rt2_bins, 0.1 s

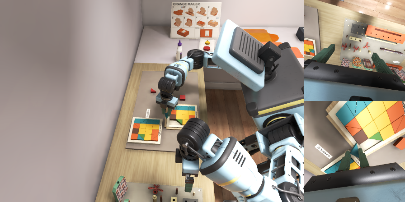R 551 -45 881, 0 1 -100, -91 40 0, 24. L 451 435 1124, 0 0 -100, 0 100 0, 110. Base. Camera 502 810 1831, 11 -70 -70, -99 -11 -4

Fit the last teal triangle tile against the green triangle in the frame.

0 125 129 128 128 128 143 220 128 128 128 128 128 128 0 128 128 128
